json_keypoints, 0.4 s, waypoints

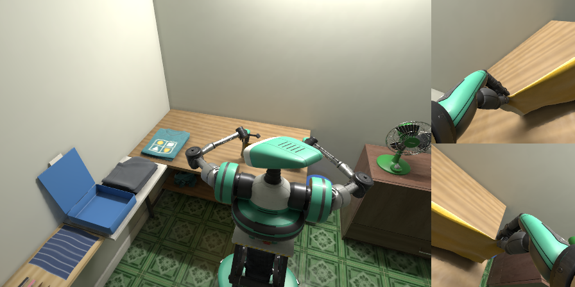R 628 -165 166, 22 -1 -98, 98 -1 22, 0, tips 15 39 125, 23 53 126, 5 51 126, -13 47 121, -28 49 109. L 627 214 165, 20 1 -98, -98 -1 -20, 0, tips 14 -40 126, 22 -52 126, 4 -52 126, -12 -47 121, -28 -49 109. Base. Camera -763 -4 1238, 75 24 -61, 28 -96 -3
{"right": {"points": [601.9, -163.8, 283.2, 618.1, -165.0, 163.9, 637.6, -165.2, 168.3], "thumb": [15.1, 38.5, 125.1], "index": [22.6, 52.6, 126.1], "middle": [5.0, 51.4, 125.9], "ring": [-12.6, 47.1, 121.3], "little": [-27.8, 48.7, 108.7]}, "left": {"points": [602.2, 213.6, 282.2, 617.0, 214.3, 162.7, 636.6, 214.5, 166.8], "thumb": [13.9, -39.5, 125.6], "index": [22.3, -52.4, 126.3], "middle": [4.2, -52.1, 125.9], "ring": [-12.4, -46.9, 121.2], "little": [-27.7, -49.2, 109.4]}, "base": [0.0, 0.0, 0.000]}

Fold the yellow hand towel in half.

{"right": {"points": [612.3, -204.7, 279.2, 643.0, -206.8, 162.7, 661.9, -206.9, 169.4], "thumb": [19.9, 76.1, 105.7], "index": [18.7, 31.5, 115.9], "middle": [5.1, 39.6, 119.9], "ring": [-12.6, 47.4, 121.2], "little": [-27.7, 49.2, 109.2]}, "left": {"points": [613.7, 172.8, 277.1, 643.5, 173.9, 160.5, 662.4, 174.0, 167.0], "thumb": [20.1, -79.1, 105.0], "index": [18.8, -29.4, 115.4], "middle": [4.7, -40.4, 119.9], "ring": [-12.4, -47.1, 121.6], "little": [-27.7, -50.0, 109.4]}, "base": [-0.1, -0.1, 0.000]}
